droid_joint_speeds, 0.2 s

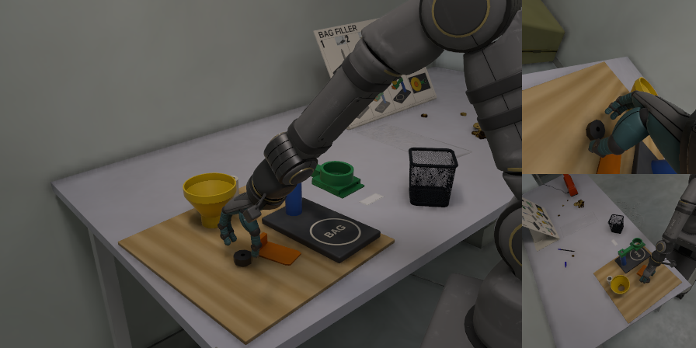R joints 9 20 5 121 -72 8 78, 508 -34 49, 0 0 -100, 97 -23 0, 50, tips 13 8 105, 18 70 105, 3 71 105. Torso joints 451. Base. Camera 84 578 532, 47 -77 -43, -86 -51 -5

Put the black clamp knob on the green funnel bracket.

[-0.28, 0.12, -0.34, -0.01, -0.41, -0.19, 0.38, 0.49, 0.000, 0.024, 0.000, -0.005, -0.029, 0.000, 0.000, -0.025, 0.000, 0.000, 0.000, 0.000, 0.00]
